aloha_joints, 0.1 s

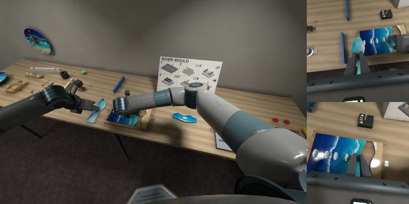R joints 66 6 -95 93 -141 94 112, 617 32 38, 44 -18 -88, -38 -93 0, 12. L joints 59 56 -70 122 -127 72 44, 607 246 148, 45 -18 -88, -37 -93 0, 12. Torso joints 828. Base. Camera 133 -10 700, 64 -11 -76, -16 -99 0
[1.033, 0.972, -1.227, 2.131, -2.225, 1.256, 0.764, 0.10, 1.159, 0.113, -1.666, 1.620, -2.453, 1.641, 1.947, 0.09, 0.828, 0.000, 0.000, 0.000]

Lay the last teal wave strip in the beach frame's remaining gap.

[1.033, 0.972, -1.227, 2.131, -2.224, 1.256, 0.764, 0.00, 1.159, 0.112, -1.666, 1.619, -2.452, 1.641, 1.946, 0.17, 0.828, 0.000, 0.000, 0.000]
